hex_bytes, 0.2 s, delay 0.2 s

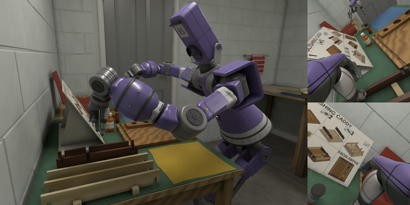R -259 239 1173, -31 95 -6, -91 -31 -28, 96, tips 15 -12 123, 24 105 124, 6 106 125, -10 40 66. L -196 267 669, -6 100 -3, 46 0 -89, 28, tips 15 -26 124, 24 -68 125, 7 -69 125, -10 -40 66. Base. Camera 395, 0 23 97, 100 -1 0

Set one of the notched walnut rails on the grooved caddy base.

8008008008008008000008008008008008008008008008008008008008077F58AE7FE7FA824B47800800800800800800800800800800800800800800800
